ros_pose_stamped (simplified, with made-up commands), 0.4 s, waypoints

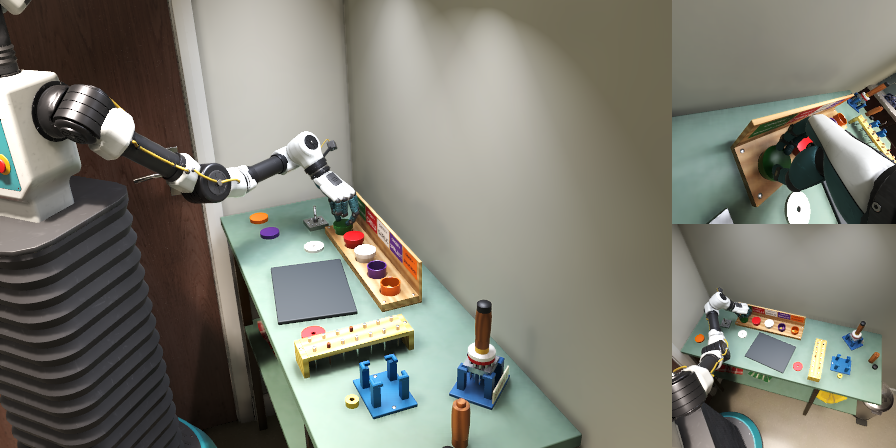R 505 -515 61, 2 -1 -100, -18 -98 0, 21, tips 14 29 124, 23 65 125, 6 66 125, -10 40 66, -21 39 60. Base. Camera -947 -1223 873, 79 40 -46, 42 -90 -6
pose: {position: {x: 0.5046, y: -0.5152, z: 0.0612}, orientation: {x: 0.996, y: -0.088, z: 0.009, w: 0.002}}
gripper: {position: 0.0208}
thumb: {thumb_x: 0.0144, thumb_y: 0.0293, thumb_z: 0.1238}
index: {index_x: 0.0232, index_y: 0.0646, index_z: 0.1252}
middle: {middle_x: 0.0062, middle_y: 0.0657, middle_z: 0.1248}
ring: {ring_x: -0.0098, ring_y: 0.0400, ring_z: 0.0662}
little: {little_x: -0.0214, little_y: 0.0390, little_z: 0.0596}
base: {forward: 0.0000, left: 0.0000, turn_left: 0.000}

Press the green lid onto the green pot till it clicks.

pose: {position: {x: 0.5021, y: -0.5135, z: 0.0534}, orientation: {x: 0.996, y: -0.086, z: -0.001, w: -0.003}}
gripper: {position: 0.0618}
thumb: {thumb_x: 0.0163, thumb_y: 0.0023, thumb_z: 0.1239}
index: {index_x: 0.0245, index_y: 0.0886, index_z: 0.1251}
middle: {middle_x: 0.0060, middle_y: 0.0896, middle_z: 0.1248}
ring: {ring_x: -0.0097, ring_y: 0.0400, ring_z: 0.0662}
little: {little_x: -0.0215, little_y: 0.0391, little_z: 0.0593}
